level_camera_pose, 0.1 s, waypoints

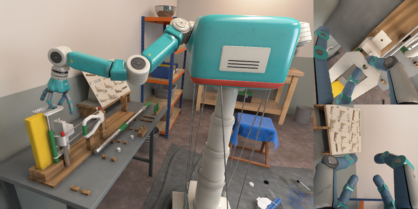R 284 151 1207, -99 3 12, 7 -70 71, 42, tips 0 -28 123, 28 0 123, 0 28 123, -28 0 123. L -411 305 708, -25 97 4, 29 4 95, 15, tips 0 12 123, 76 0 122, 0 -16 123, -75 0 122. Base. Camera 584, 2 37 93, 100 -4 0
R571538552401503512507430571042t500500500i500500500m500500500r500500500 L397576427475597504529504595015t500500500i500500500m500500500r500500500 B500500500

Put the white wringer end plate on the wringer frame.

Rt500500499m500501500 L397578427474597504530504595001t500491495i499500500m500515492
